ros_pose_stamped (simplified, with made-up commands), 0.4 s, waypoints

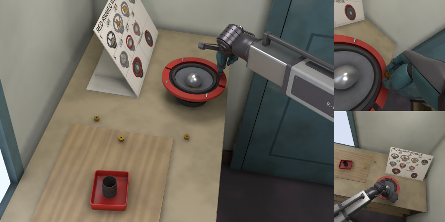R 600 -392 115, -2 1 -100, 19 -98 -1, 23, tips 15 28 122, 24 67 123, 6 67 123, -8 31 78, -18 32 70. Base. Camera 383 818 1059, 23 -68 -70, -92 -37 7
pose: {position: {x: 0.6001, y: -0.3916, z: 0.1148}, orientation: {x: -0.995, y: -0.097, z: 0.009, w: 0.004}}
gripper: {position: 0.0234}
thumb: {thumb_x: 0.0151, thumb_y: 0.0283, thumb_z: 0.1218}
index: {index_x: 0.0236, index_y: 0.0667, index_z: 0.1233}
middle: {middle_x: 0.0059, middle_y: 0.0667, middle_z: 0.1233}
ring: {ring_x: -0.0083, ring_y: 0.0311, ring_z: 0.0780}
little: {little_x: -0.0183, little_y: 0.0323, little_z: 0.0702}
base: {forward: 0.0000, left: 0.0000, turn_left: 0.000}

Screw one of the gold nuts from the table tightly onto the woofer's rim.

pose: {position: {x: 0.5997, y: -0.3920, z: 0.1174}, orientation: {x: -0.865, y: -0.501, z: 0.002, w: 0.004}}
gripper: {position: 0.0236}
thumb: {thumb_x: 0.0152, thumb_y: 0.0282, thumb_z: 0.1219}
middle: {middle_x: 0.0059, middle_y: 0.0666, middle_z: 0.1233}
ring: {ring_x: -0.0083, ring_y: 0.0308, ring_z: 0.0770}
little: {little_x: -0.0181, little_y: 0.0325, little_z: 0.0707}
base: {forward: 0.0001, left: 0.0000, turn_left: 0.000}
